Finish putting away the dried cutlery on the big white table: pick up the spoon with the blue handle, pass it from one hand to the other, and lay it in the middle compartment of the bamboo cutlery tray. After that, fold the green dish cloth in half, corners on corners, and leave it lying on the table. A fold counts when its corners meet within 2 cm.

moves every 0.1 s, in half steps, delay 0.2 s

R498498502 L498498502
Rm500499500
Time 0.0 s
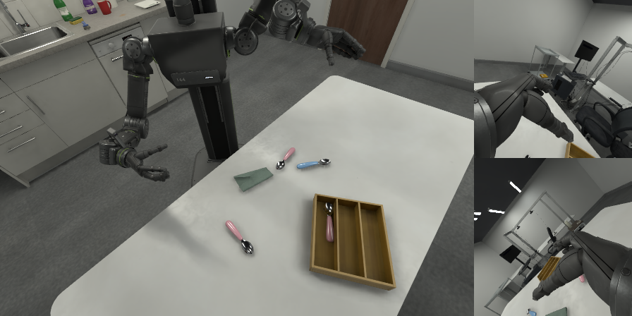C550 R436616351598498521521498402080t513490603i518589604m503590605r489590602l476588586e375652431 L566575393538546420410500457081t513510603i518411604m503411605r489410602l476412586e547529484

Ri498500500m500484499r500491501l500498501
Ri496500500m500463488r500464495l502480506
Ri496500500m501453468r502447473l505455497
Ri497500500m502465463r502458456l506449473
Rm501485474r502481463l503469461
Rl501490471
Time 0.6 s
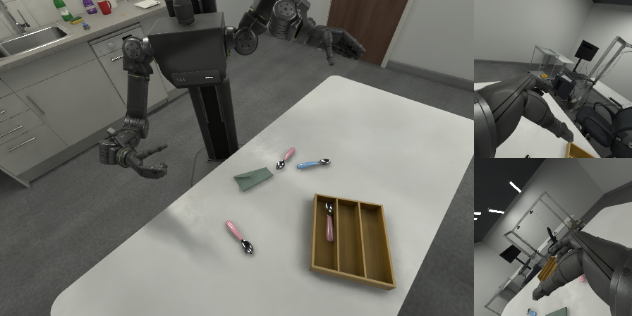C550 R436616351598498521521498402064t513490603i514589604m504544584r490542586l480553589e375652431 L566575393538546420410500457081t513510603i518411604m503411605r489410602l476412586e547529485

Rm500499495l500500487
Rm500500496r500500496l501500495
Lm500501500
Rr500500498 Li498500500m500516499r500509501l500502501
Li497500500m500537488r500536496l502520506
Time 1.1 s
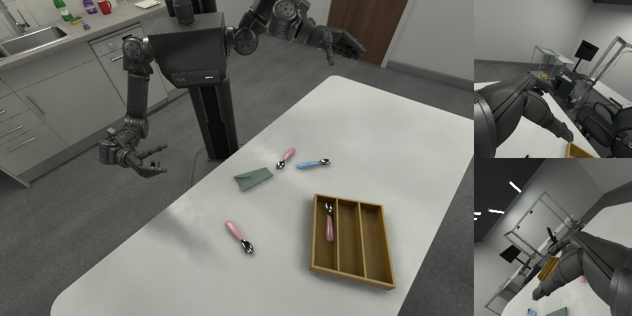C550 R436616351598498521521498402060t513489603i513589604m505536563r491533557l482532551e375652431 L566575393538546420410500457081t513510603i518411604m503411605r489410602l476412586e547529485

Li496500500m501547468r502553473l505545497
Li497500500m502535463r502543457l506551473
Lm501515474r502519463l503531461
Ll501510471
Lm500501495l501500489
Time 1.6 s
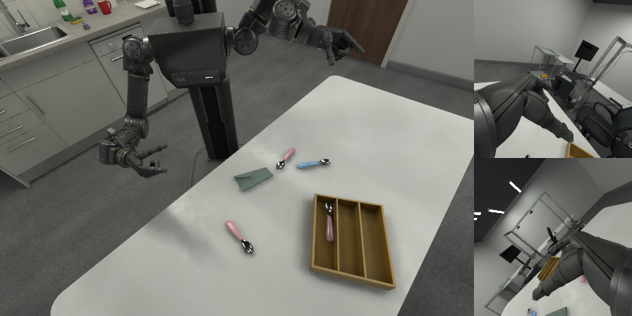C550 R436616351598498521521498402060t513489603i513589604m505537563r491533556l482532550e375652431 L566575393538546420410500457061t513510603i513411604m505462572r491466569l482465573e547529484

Lm500500496r500500496l501500495
R500498502500500498500 Lr500499497l500499497
R503488503501498494500
R505474505505496487500e498494492 Lr500500499l500500499
R508454507510492478500e493490487
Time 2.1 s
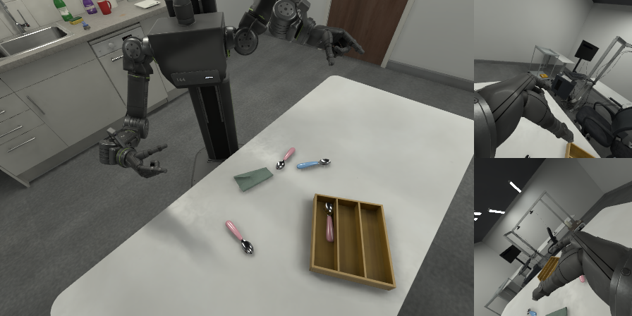C550 R436616351598498521521498402060t513489603i513589604m505537563r491533556l482532550e375652431 L566575393538546420410500457061t513511603i513411604m505464563r491466556l482467551e547529485

R512434508515488466500e488486484
R512416510521484455500e489482478
R510400510529480445500e488478474
R506390507538476437500e486474472
R500382502549470430500e485470468
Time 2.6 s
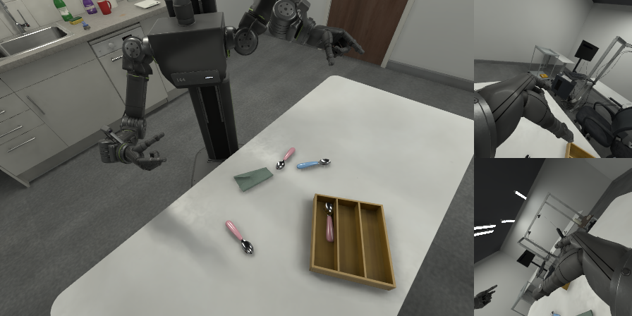C550 R439604353593475527528502404060t513489603i513589604m505537563r491533556l482532550e374650429 L566575393538546420410500457061t513511603i513411604m505464563r491466556l482467550e547529485

R494382493562466426500e485464466
R488390482574460423500e482462465
R485402466588456422500e480458463
R485422450598452424500e478454464
R490448433611450427500e476448464
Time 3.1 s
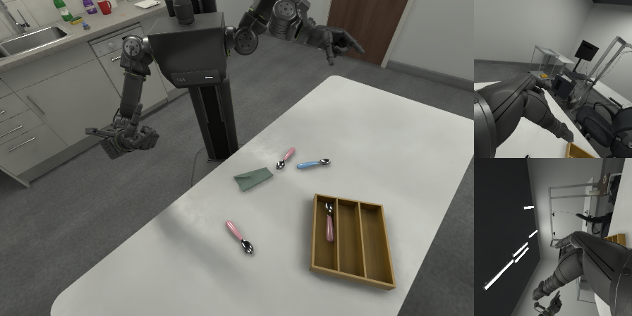C550 R437579351561424523554518418060t513489603i513589604m505537563r491533556l482532550e370643422 L566575393538546420410500457061t513511603i513411604m505464563r491466556l482467550e547529484

R497478419622448431500e475446467
R508512412633448435500e473442467
R519546414643450441500
R529580424650454448500
R535610442656458455500e470438476
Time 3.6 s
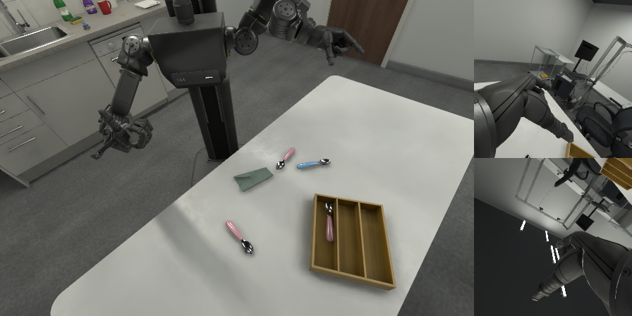C550 R435571334516409462589530467060t513489603i513589604m505537563r491533556l482532550e366633415 L566575393538546420410500457061t513511603i513411604m505464563r491466556l482467550e547529485

R535634464658466463500
R524654489654474476500
R498668511647486491500e459432490
R459674527635494512500e449430501
R419670542622498527500e446432507
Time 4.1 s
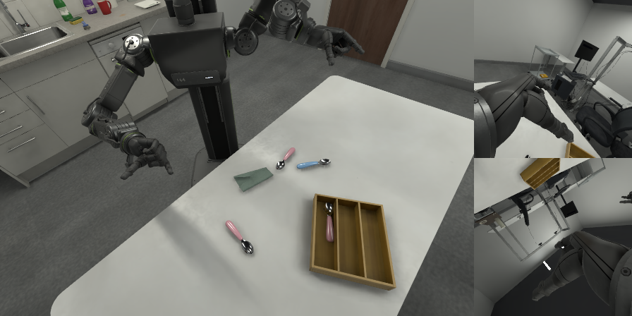C550 R442599322517487402598508516060t513489603i513589604m505537563r491533556l482532550e360621410 L566575393538546420410500457061t513511603i513411604m505464563r491466556l482467550e547529485

R389652556607498535500e440432517
R376628569597496535500e443438522
R376598579588494528500e448446525
R387570585580492520500e454450526
R403546582568492510500e462460524
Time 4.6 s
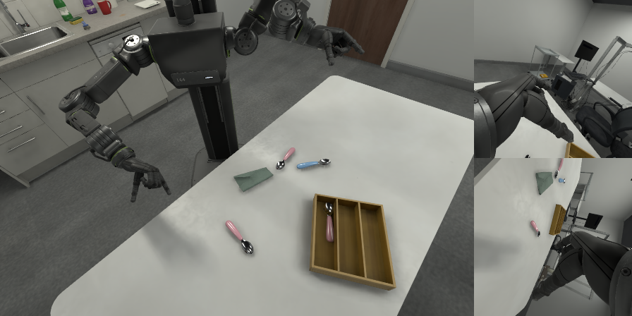C550 R423634332512564424597510524060t513489603i513589604m505537563r491533556l482532550e348608412 L565575393538546420410500457061t513511603i513411604m505464563r491466556l482467550e547529485

R420528574558492504500e470470523
R436514563545494501500e476476519
R453506551535494499500e483480514
R469500535522496499500
R484498520514498499500
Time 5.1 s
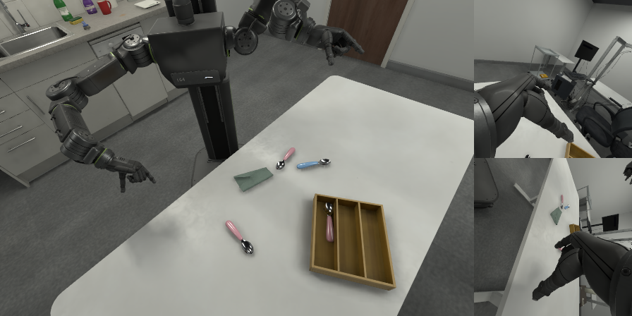C550 R405643349510591460595503532060t513489603i513589604m505537563r491533556l482532550e340600418 L565575393538546420410500457061t513511603i513411604m505464563r491466556l482467550e547529485

hold
hold
hold
hold
hold
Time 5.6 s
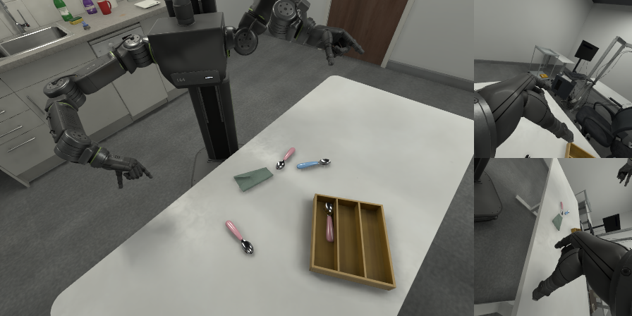C550 R402643352511594468594500533060t513489603i513589604m505537563r491533556l482532550e338598419 L565575393538546420410500457061t513511603i513411604m505464563r491466556l482467550e547529485

hold
R501498504
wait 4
L498506502499500504500
L494524499499500516500e507504494
L485550497499502535500e513508493
L472578494497502556500e520514490
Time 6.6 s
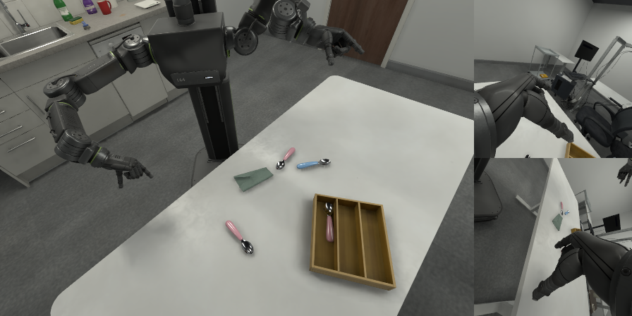C550 R402643353511594468594500533060t513489603i513589604m505537563r491533556l482532550e338598419 L565575393538546420410500457061t513511603i513411604m505464563r491466556l482467550e547529485

L453602490496500578500e528522488
L430618488492496600500e536530486
L403622484489490621500e541536483
L377614481483482641500e545542482
L355592473480470658500e551550481
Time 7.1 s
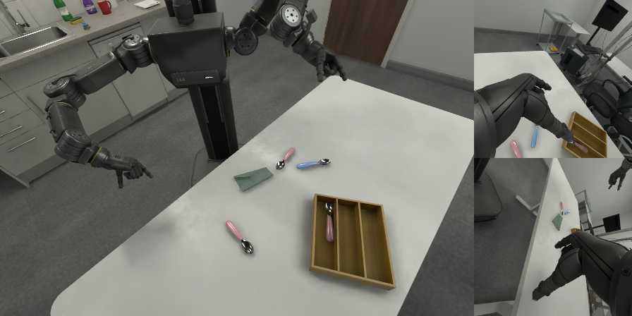C550 R402643353511594468594500533060t513489603i513589604m505537563r491533556l482532550e338598419 L558591391517555418418463457061t513511603i513411604m505464563r491466556l482467550e551533483

L347558463479454670500e555558478
L354520449478438678500e556566476
L382486433481420682500e556574474
L424466420486404683500e556582474
L476462413495388681500e553588472
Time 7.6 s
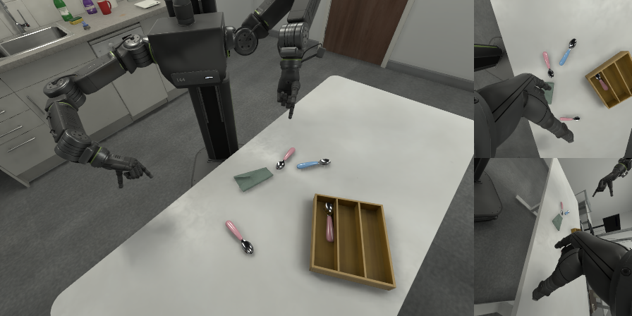C550 R402643353511594468594500533060t513489603i513589604m505537563r491533556l482532550e338598419 L529609385482540410507409459061t513511603i513411604m505464563r491466556l482467550e561542478

L528476412506376673500
L574508423518368662500
L602550442529364647500e537586470
L612590470538366631500e534590476
L606624500549370614500e528586476
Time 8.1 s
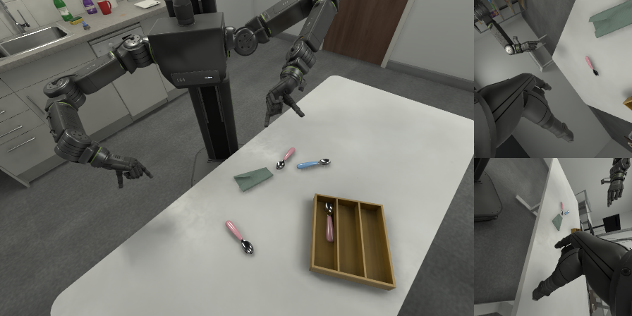C550 R402643353511594468594500533060t513489603i513589604m505537563r491533556l482532550e338598419 L525603367518534408598489515061t513511603i513411604m505464563r491466556l482467550e570557473

L588644530555380597500e522576479
L565648556560392581500e513566477
L540638571561406565500e510558478
L520620575558422551500e509552484
L507596572551440538500e505544485
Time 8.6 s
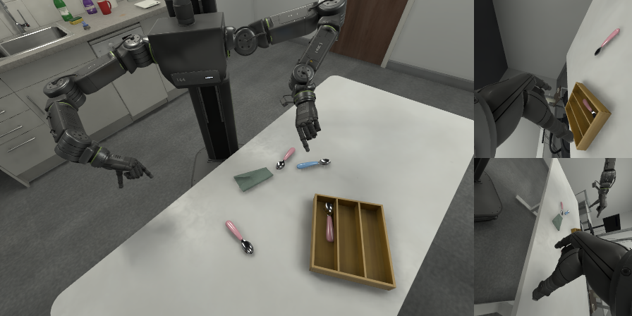C550 R402643353511594468594500533060t513489603i513589604m505537563r491533556l482532550e338598419 L546629368535583457535532588061t513511603i513411604m505464563r491466556l482467550e576573468

L500570559538456527500
L497544542526472515500
L497522525514486507500
hold
L499500504
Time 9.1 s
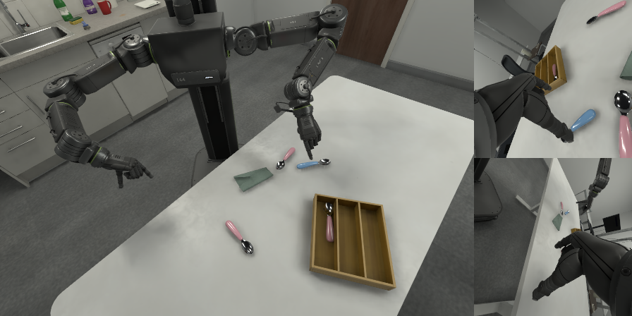C550 R402643353511594468594500533060t513489603i513589604m505537563r491533556l482532550e338598419 L548649382518598499488503599061t513511603i513411604m505464563r491466556l482467550e577581466

hold
hold
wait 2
L499498504
hold
hold
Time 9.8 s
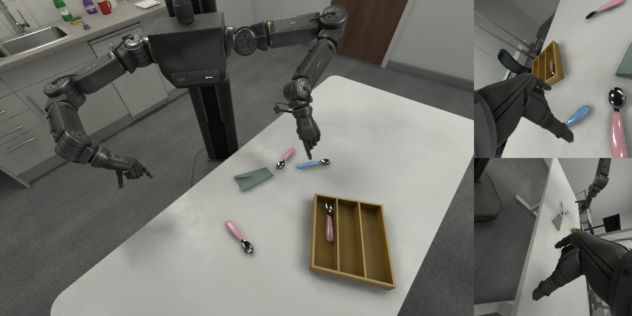C550 R402643353511594468594500533060t513489603i513589604m505537563r491533556l482532550e338598419 L547650383517598502486500599061t513511603i513411604m505464563r491466556l482467550e577581465

hold
L498508502t500498501i500502501
L498520502t500493501i500507501
L498532500t500488501i500511501
L498534500t500488501i500512501
L498536500i500508499
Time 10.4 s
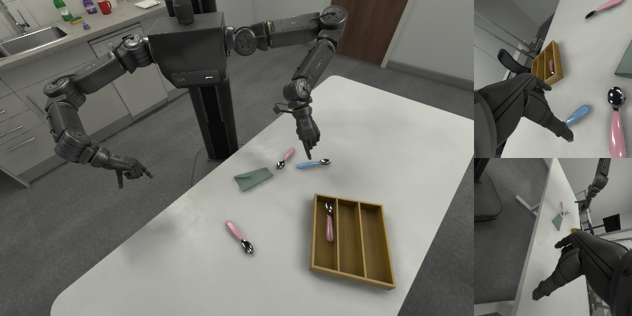C550 R402643353511594468594500533060t513489603i513589604m505537563r491533556l482532550e338598419 L547651384517598502486500599057t513509604i513414605m505464563r491466556l482467550e577582465

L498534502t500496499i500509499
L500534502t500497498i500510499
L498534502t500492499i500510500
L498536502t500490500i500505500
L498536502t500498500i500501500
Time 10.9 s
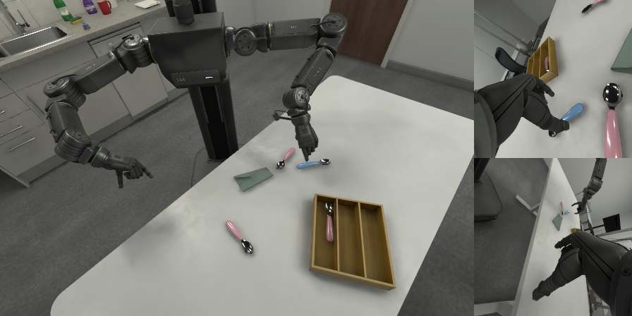C550 R402643353511594468594500533060t513489603i513589604m505537563r491533556l482532550e338598419 L547658383517598502486500599035t513495605i513432605m505464563r491466556l482467550e577587464

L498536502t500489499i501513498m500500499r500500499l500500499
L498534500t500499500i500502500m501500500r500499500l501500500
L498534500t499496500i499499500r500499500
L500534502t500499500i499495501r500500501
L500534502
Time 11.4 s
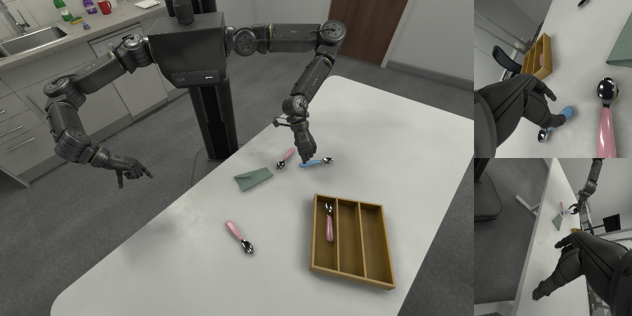C550 R402643353511594468594500533060t513489603i513589604m505537563r491533556l482532550e338598419 L547666383517598502486500599018t513484604i514443604m505464562r492466555l482467550e577593463

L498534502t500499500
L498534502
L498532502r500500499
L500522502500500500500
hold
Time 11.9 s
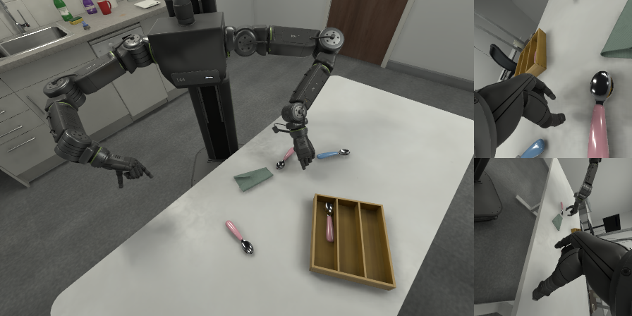C550 R402643353511594468594500533060t513489603i513589604m505537563r491533556l482532550e338598419 L547673383517598502486500599019t513483604i513438605m506464562r492466556l483467550e576598462

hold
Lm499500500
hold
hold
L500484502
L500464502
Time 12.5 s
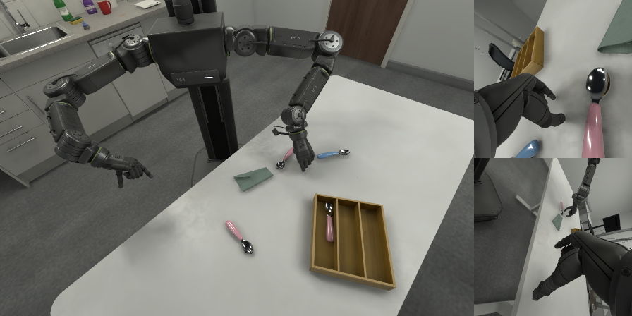C550 R402643353511594468594500533060t513489603i513589604m505537563r491533556l482532550e338598419 L547676383517599502486500599019t513483604i513439605m505464562r492466555l483467550e576600462

L509444506
L519438512
L540452524
L558472533
L571486538
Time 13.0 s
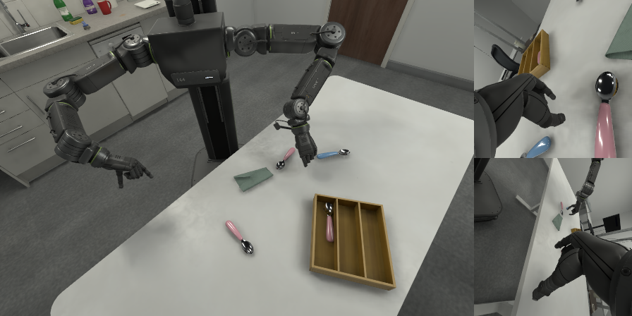C550 R402643353511594468594500533060t513489603i513589604m505537563r491533556l482532550e338598419 L549668384517598502486500599019t513483604i513438605m505464562r492466555l483467550e577593463

L576492539
L576496539
L571504538
L551528528
L528550517
